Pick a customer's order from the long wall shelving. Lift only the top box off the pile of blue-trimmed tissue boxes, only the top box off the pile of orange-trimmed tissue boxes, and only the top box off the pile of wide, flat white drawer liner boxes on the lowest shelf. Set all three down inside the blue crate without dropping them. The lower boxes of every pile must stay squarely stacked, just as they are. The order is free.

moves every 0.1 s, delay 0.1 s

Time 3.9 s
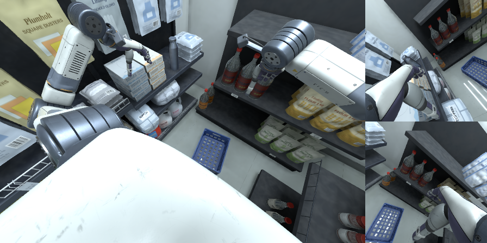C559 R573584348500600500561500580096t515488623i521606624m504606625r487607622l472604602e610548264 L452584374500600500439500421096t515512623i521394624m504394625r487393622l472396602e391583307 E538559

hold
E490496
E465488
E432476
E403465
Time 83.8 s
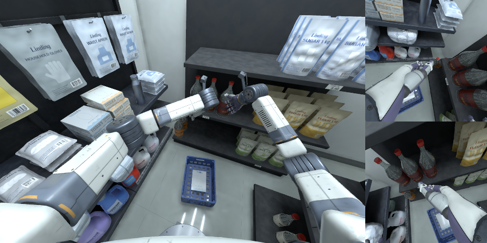C545 R556609395426563523560547564030t569587587i531627612m506637617r479630611l455609597e601597294 L530609389554563555584453472030t568412586i532372610m505363617r479371612l454391597e454577315 E500545

R500477500e500478500 L500477500e500478500
R500478500e499478500 L500478500e500477500
R500476500e499477501 L500476500e500476500
R500476500e500476500 L500476500e500476500
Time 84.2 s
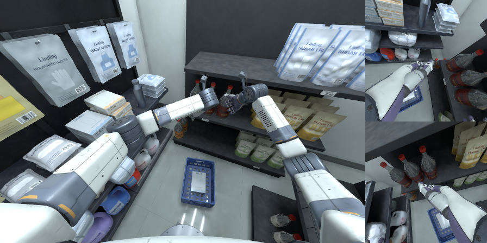C545 R556609395426563523560547564030t569587587i531627612m506637617r479630611l455609597e601597294 L530609389554563555584453472030t568412586i532372610m505363617r479371612l454391597e454577315 E500545

R500476500e500476501 L500476500e500477500
R500477500e500477500 L500477500e500477500
R500477500e500477500 L500477500e500477500
R500478500e500477500 L500478500e500477500
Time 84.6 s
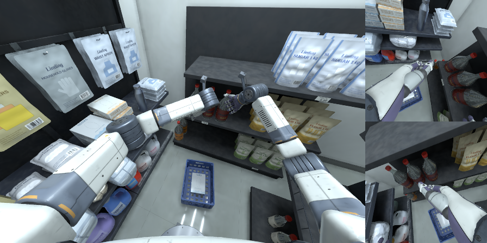C545 R556609395426563523560547564030t569587587i531627612m506637617r479630611l455609597e601597294 L530609389554563555584453472030t568412586i532372610m505363617r479371612l454391597e454577315 E500545

R500481500e500479499 L500481500e500479500
R500486500e500481499 L500486500e500482499
R500490500e500487499 L500490500e500487499
R500494500e500493500 L500494500e500493500
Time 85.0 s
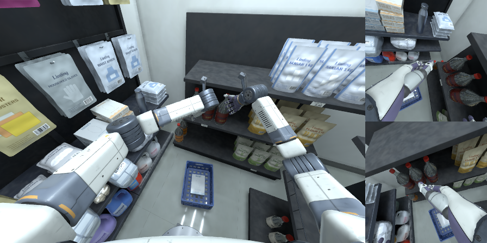C545 R556610395426563523560547564030t569587587i531627612m506637617r479630611l455609597e601597293 L530610389554563555584453472030t568412586i532372610m505363617r479371612l454391597e454577315 E500545

hold
hold
hold
B500500505
B500500515
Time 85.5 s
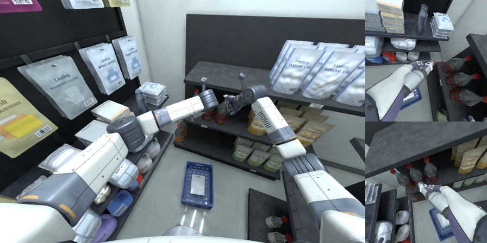C545 R556611395426563523560547564030t569587587i531627612m506637617r479630611l455609597e601597293 L530611388554563555584453472030t568412586i532372610m505363617r479371612l454391597e454577315 E500545

B500500528
B500500541
B500500552
B500500561
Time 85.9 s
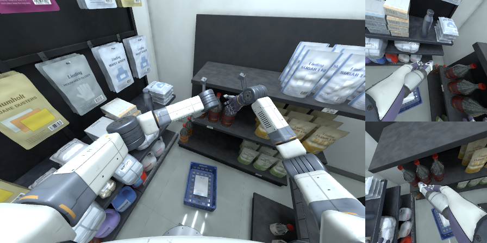C545 R556611395426563523560547564030t569587587i531627612m506637617r479630611l455609597e601597293 L529611389554563555584453472030t568412586i532372610m505363617r479371612l454391597e454577315 E500545

B500500567
B501500573
B501500577
B500500575
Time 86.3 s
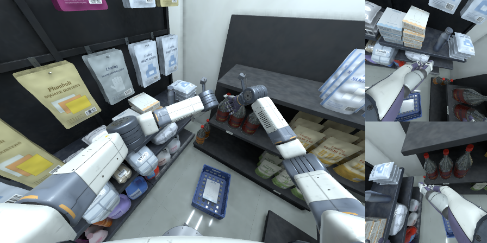C545 R556611395426563523560547564030t569587587i531627612m506637617r479630611l455609597e601597294 L529611389554563555584453472030t568412586i532372610m505363617r479371612l454391597e454577315 E500545

B500500573
B500500569
R501499499 B500500563
B500500556
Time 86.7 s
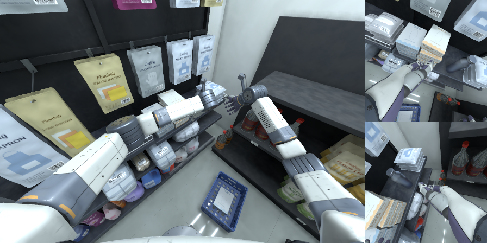C545 R556611395426563523560547564030t569587587i531627612m506637617r479630611l455609597e602597293 L530611388554563555583452472030t568412586i532372610m505363617r479371612l454391597e454577315 E500545

B500499545
B500500533
B501500521
hold
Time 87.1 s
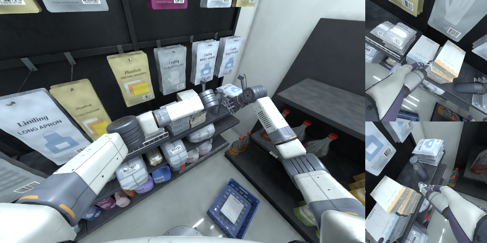C545 R556611395426563523560547564030t569587587i531627612m506637617r479630611l455609597e602597293 L530611388554563555583452472030t568412586i532372610m505363617r479371612l454391597e455577315 E500545

hold
hold
hold
hold
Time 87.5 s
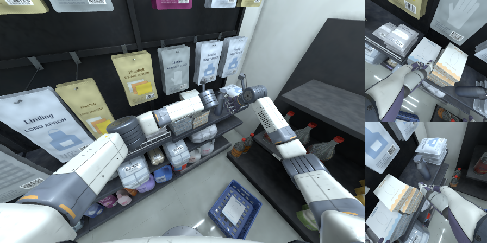C545 R556611395426563523560547564030t569587587i531627612m506637617r479630611l455609597e601597293 L530611388554563555584453472030t568412586i532372610m505363617r479371612l454391597e454577315 E500545

hold
R496504505503499500500 L500504500503504501500e493499501
R493508510506498501500 L501507500506508501500e487501501
R490511514508497502500 L499511502509511501500e482505500
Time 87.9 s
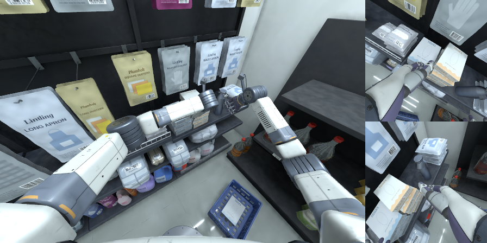C545 R555611396426563523560546565030t569587587i531627612m506637617r479630611l455609597e601598293 L530611388555563555583453470030t568412586i532372610m505363617r479371612l454391597e454577315 E500545

R488512515509497503500 L498513503510513501500
R488513516510497503500 L497514504511514501500
R488514516511497503500 L498513503511515500500
R488513516511497503500 L497513504511515500500
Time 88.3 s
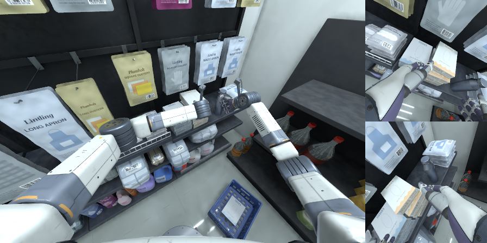C545 R551616402422557527555540573030t569587587i531627612m506637617r479630611l455609597e597601293 L530616389563557553577460451030t568412586i532372610m505363617r479371612l454391597e446580314 E500545

R488514516510497503500 L496513506510514499500
R488513518509497503500 L494514509509512499500
R487512519508497503500 L492512512508510499500
R486509522505498502500 L491510518505507499500
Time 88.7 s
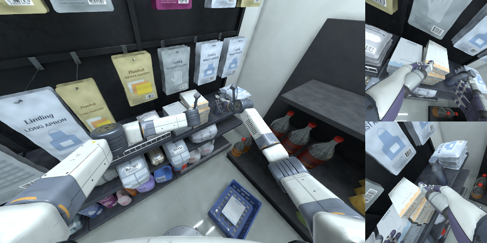C545 R546621409419550531550532581030t569587587i531627612m506637617r479630611l455609597e592604294 L529621392573549547565468431030t568412586i532372610m505363617r479371612l454391597e438584313 E500545

R486508524503500501500 L490508523503504499500
R485507526 L489506527
R485506524 L491506527
R484503514500500500500 L499503521
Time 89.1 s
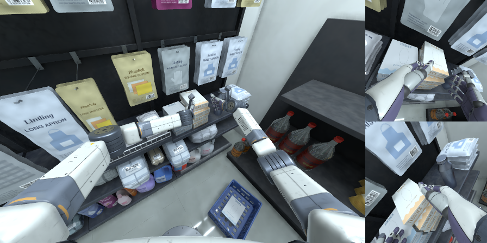C545 R540624418417546532548528583030t569587587i531627612m506637617r479630611l455609597e583602300 L525624400577546544560472425030t568412586i532372610m505363617r479371612l454391597e437585312 E500545

R485501503 L508501513
R487500496 L512499507
R490499494 L511499505
R492500496 L508499503
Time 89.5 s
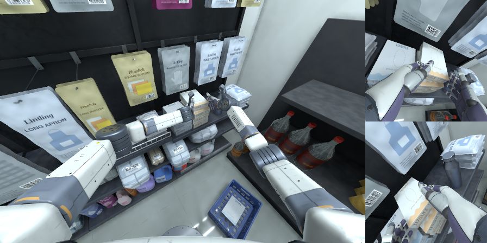C545 R534625421417546532548528583031t569587587i531627612m506639616r479631610l455609597e577600303 L526625406577546544560471425031t568412586i532372610m505361615r479371612l454391597e443585313 E500545

Lm502505503
Rm501495503r501496504 Lm503507505
Rr502495504 Lm504509506
Rm501494504r502494505 Lm504509507
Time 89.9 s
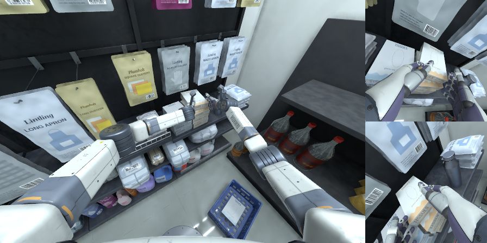C545 R533625420418547533549528583032t569587587i531627612m505641614r478633609l455609597e577601303 L527625408576547546561472426033t568412586i532372610m503357612r479371612l454391597e446584313 E500545

Rm501494504r502493505 Lm504510508
Rm501493505 Lm504511508
Rr502493505 Lm504512509
Rm501493505r502492505 Lm505513509
Rm501493505 Lm505514509
R496499498m501492505r501492505 L505498498m505514509
R496497497 L506494497m504514509
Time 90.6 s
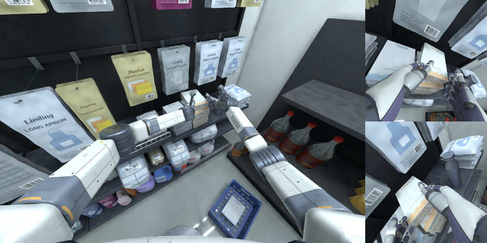C545 R533625420418547533549528583031t569587587i531627612m506639615r479631610l455609597e577601303 L527625408575547546562472427031t568412586i532372610m505360615r479371612l454391597e445584313 E500545

R495496495m500492505r501492505 L506491495m504514509
R494495492500499501500 L505490493m504515509
R489496487500501501500m501492506r502492505 L500492490e487497501
R482497482500503502500 L494495486m504515509e479499500
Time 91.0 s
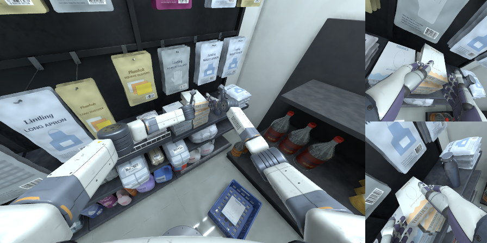C545 R533624419419547534550527582031t569587587i531627612m505638616r479630611l455609597e579602301 L526622406575547546563472427031t568412586i532372610m505361616r479371612l454391597e444584313 E500545

R476499477500504502500e501518485 L489498482e474502498
R474499476500504502500m501491506 L487499481e473504496
R474499475500504502500i501503497 L488499481500502498500e475508493
R475499476500504502500i501503497 L489500481m504515508e478514490
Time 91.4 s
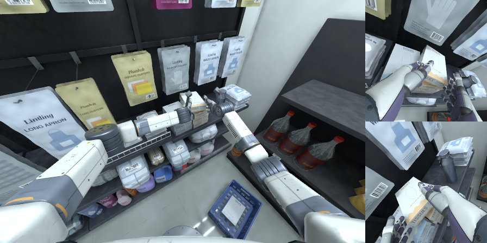C545 R527623411421547540556527578031t569587587i531627612m505638616r479629611l455609597e580608296 L520621400575547547563472427030t568412586i532372610m506362616r479371612l454391597e435584312 E500545

R475499476500504502500i501503497m502491506r502493505 L489500481e478514489
R474499477500503502500 L488500482501503499500m504515509
R474500477500503501500 L488500482
R474499477500504501500m501490506e489513488 L489500481500502498500m503514509e481513487
